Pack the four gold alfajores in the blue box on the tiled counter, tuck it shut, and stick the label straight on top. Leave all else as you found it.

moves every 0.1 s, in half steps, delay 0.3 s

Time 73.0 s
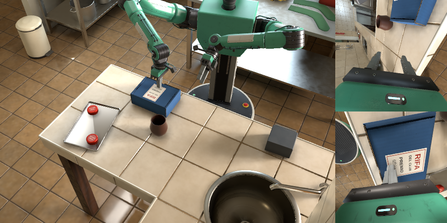C549 R483832578493599488452486413008e444752666 L535812566458554427527584547060e642755578

R440436532500500500529
R427438537e471514557
R426438540e475518554
R448456530
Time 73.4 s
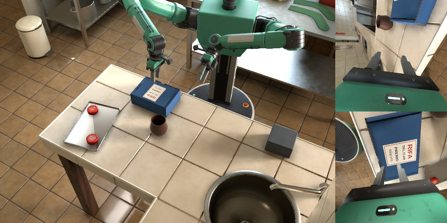C549 R474818583493599487451486414056e441751676 L535812566458554427527584547060e642755578

R481480513
hold
hold
hold
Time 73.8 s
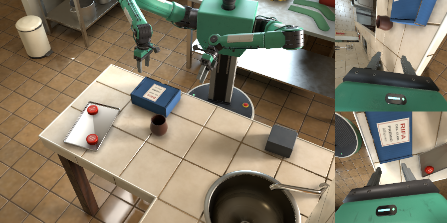C549 R462809589494599487452486414060e437754685 L535812566458554427527584547060e642755578

hold
hold
R504496501 L501498504
hold
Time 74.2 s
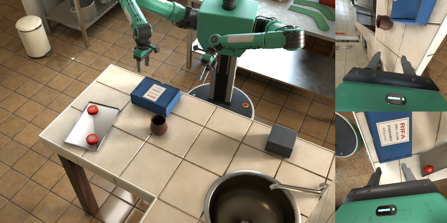C549 R463809589493599488452486414060e438754685 L535812566458554427527584547060e642755578

hold
hold
hold
hold
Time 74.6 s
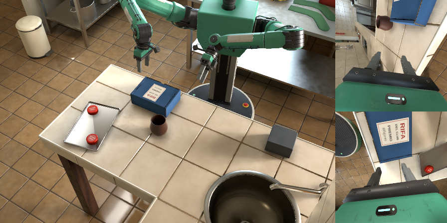C549 R463809588493599488452486414060e438753685 L535812566458554427527584547060e642755578

hold
hold
hold
hold
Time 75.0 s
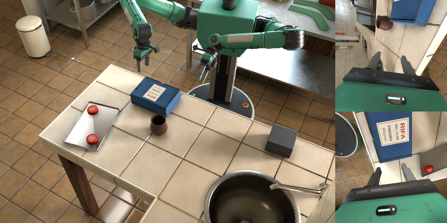C549 R463809588493599488452486414060e438753685 L535812566458554427527584547060e642755578

hold
hold
hold
hold
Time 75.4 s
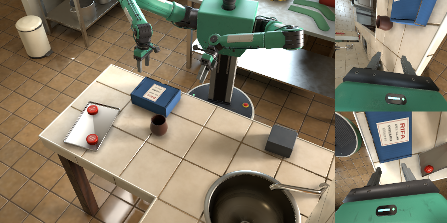C549 R463809588493599488452486414060e438753685 L535812566458554427527584547060e642755578

done
